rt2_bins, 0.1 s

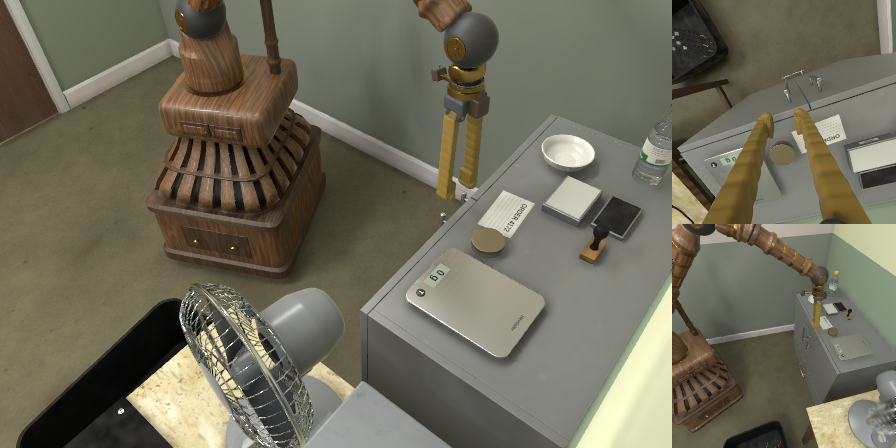R 541 822 879, 8 5 -100, -78 62 -4, 40. Camera 1451 838 1709, -65 -21 -73, -26 96 -5

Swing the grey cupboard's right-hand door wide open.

0 121 123 121 124 132 140 182
